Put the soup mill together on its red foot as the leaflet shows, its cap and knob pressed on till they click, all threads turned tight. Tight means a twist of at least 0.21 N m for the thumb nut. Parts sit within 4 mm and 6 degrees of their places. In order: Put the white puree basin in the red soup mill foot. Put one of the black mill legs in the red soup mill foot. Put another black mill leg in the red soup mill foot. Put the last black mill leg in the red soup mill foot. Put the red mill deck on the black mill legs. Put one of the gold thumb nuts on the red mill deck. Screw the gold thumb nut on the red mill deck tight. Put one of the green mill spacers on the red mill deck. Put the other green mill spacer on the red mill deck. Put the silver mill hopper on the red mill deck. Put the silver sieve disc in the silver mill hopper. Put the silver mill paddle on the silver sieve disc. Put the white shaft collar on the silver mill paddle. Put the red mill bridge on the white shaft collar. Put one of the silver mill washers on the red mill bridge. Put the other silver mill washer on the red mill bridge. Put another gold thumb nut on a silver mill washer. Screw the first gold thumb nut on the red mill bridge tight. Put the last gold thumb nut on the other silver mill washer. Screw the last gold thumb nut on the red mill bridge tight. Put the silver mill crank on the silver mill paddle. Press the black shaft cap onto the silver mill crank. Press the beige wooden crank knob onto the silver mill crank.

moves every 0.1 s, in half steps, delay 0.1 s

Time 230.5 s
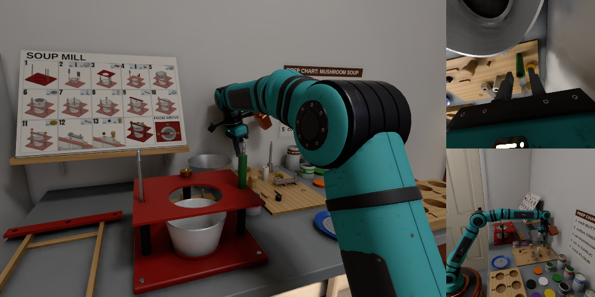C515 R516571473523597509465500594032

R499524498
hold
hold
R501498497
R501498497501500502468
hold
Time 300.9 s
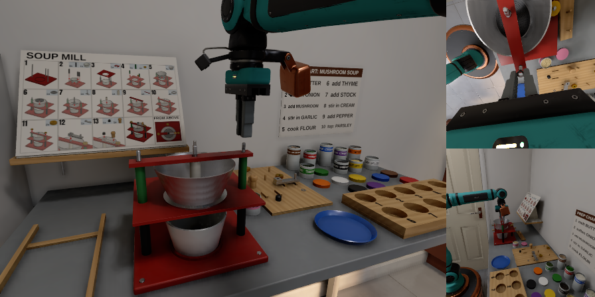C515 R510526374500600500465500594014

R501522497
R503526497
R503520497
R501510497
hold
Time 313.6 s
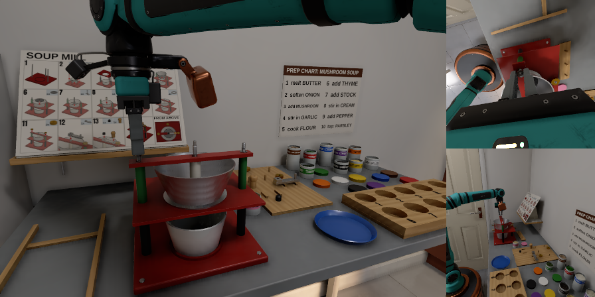C515 R460532356500600500466500594014

R502518499
hold
hold
hold
R503500497501500502510
hold
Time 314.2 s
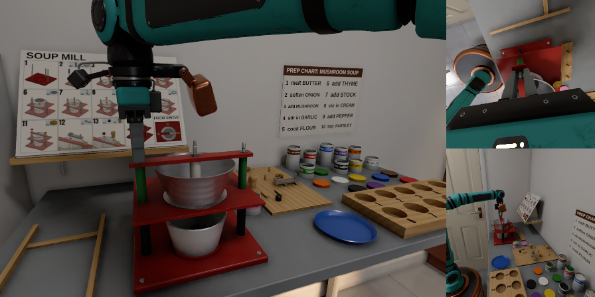C515 R460535356500600500466500594014

hold
R502500499
hold
hold
hold
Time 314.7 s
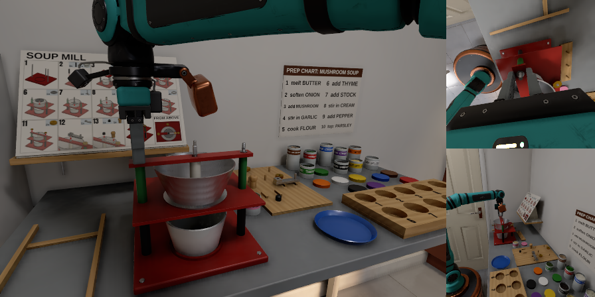C515 R460535356500600500466500594024

hold
R502470499
R504438501
R517404514502496499500
R532398530504488499500
R556432558504478499500
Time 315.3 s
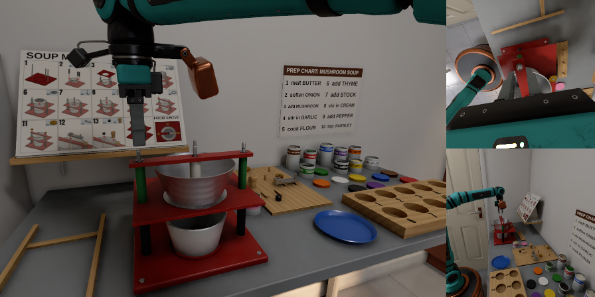C515 R462522358500600501463499593024

R575476579506470500517
R585520593506468500500
R589542596508466500500
R588552594508466498500
R588554594508466498500
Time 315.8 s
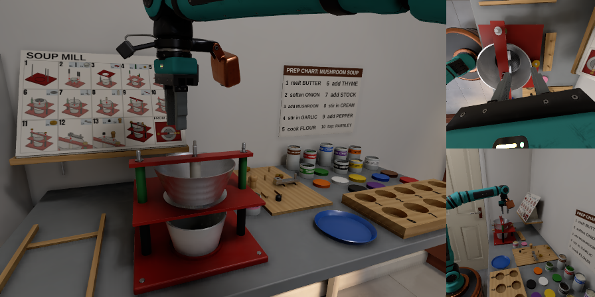C515 R478524377499600505443496582041

R588554594508466498500
R588556594508466498500
R588556594510466497500
R588556594510468497500
R587556592510468497500
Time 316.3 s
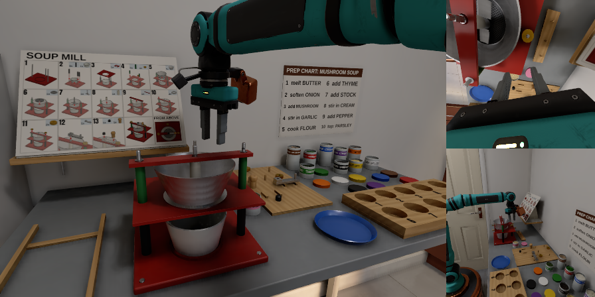C515 R496536398499600509424493564041

R588556594507466496500
R586556595509466495500
R586556595509466495500
R585556593509468495500
R587556592509466495500
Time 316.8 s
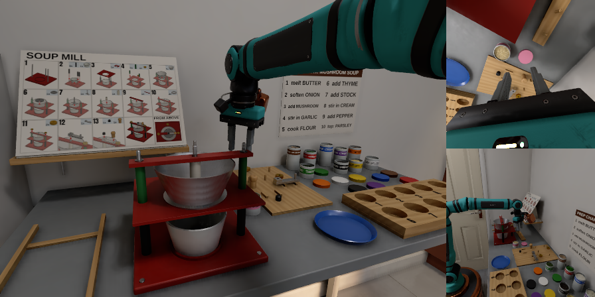C515 R514549418498599514410492543041

R588556594509466495500
R588556594509466495500
R586554595508468493500
R586556595508468493500
R586556595508468493500
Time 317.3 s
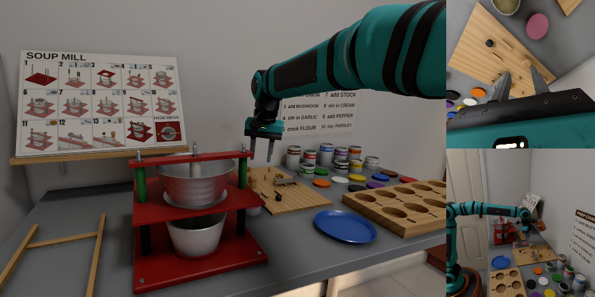C515 R532561439498598519402494519041

R585556593508466493500
R583554591508468493500
R579552586508470493500
R564548570506476494500
R546544548505482494500
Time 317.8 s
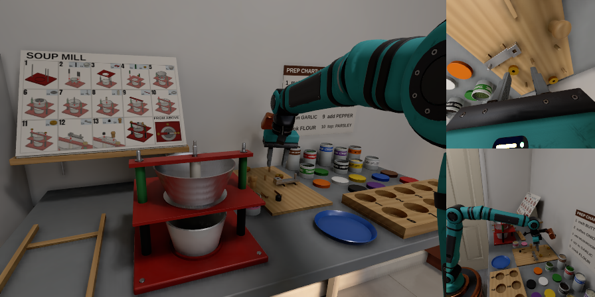C515 R549573458497597523400498496041

R524526524503490497500
R511512509
hold
hold
hold
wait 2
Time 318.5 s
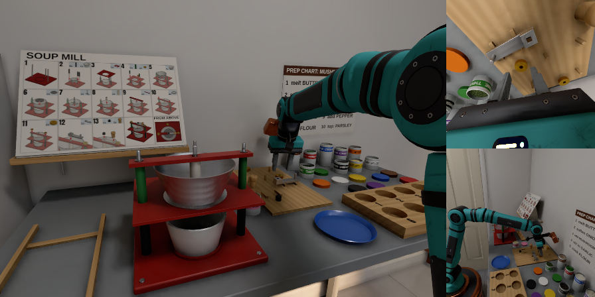C515 R553577462497597524400499492041

R495496497
hold
hold
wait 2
R499518498
R498538501502500499500
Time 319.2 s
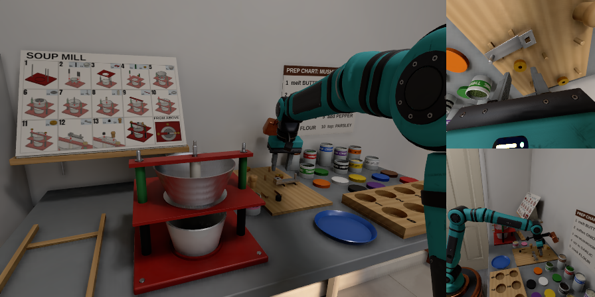C515 R552577462497597524400499492041

R498546501
R498536501
R499518498
hold
R499500498
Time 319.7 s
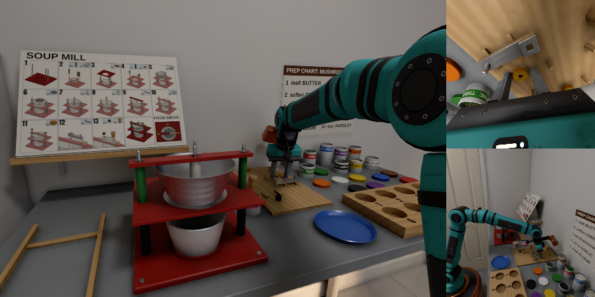C515 R552584462498597525400500492041

R499498498500500500460
hold
hold
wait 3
R495466491499496498500
R489436478499492498500
